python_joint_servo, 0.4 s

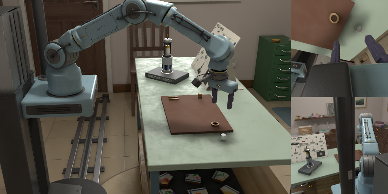R joints 26 56 2 63 -21 72 -80, 656 -280 129, 0 1 -100, 58 -82 -1, 58. Torso joints 539. Base. Camera 328 -1369 612, 6 92 -39, 100 -7 -1
arm.servo_j([0.458, 0.977, 0.034, 1.102, -0.374, 1.256, -1.388])
arm.gripper.move(0.058)
torso.move(0.539)
base.move(0.000, 0.000, 0.000)

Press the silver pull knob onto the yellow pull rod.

arm.servo_j([0.547, 1.144, 0.085, 0.895, -0.446, 1.301, -1.702])
